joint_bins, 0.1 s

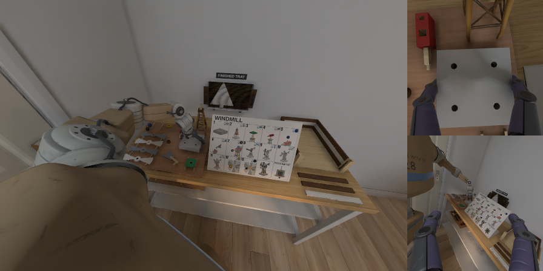R joints 41 58 -14 87 -81 54 106, 383 -258 368, 5 100 -7, 96 -2 30, 126, tips 0 -74 146, 0 74 147. L joints 51 64 -64 72 -53 -24 -151, 445 578 42, 33 21 -92, 55 -83 1, 125, tips 0 71 147, 0 -71 146. Torso joints 517. Base. Head 48 41. Camera 78 65 634, 50 56 -66, 74 -67 0

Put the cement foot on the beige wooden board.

128 128 128 128 128 128 128 255 128 128 128 128 128 128 127 126 127 125 131 129 126 223 128 128 128 128 128 128 128 128 128 128 128 128
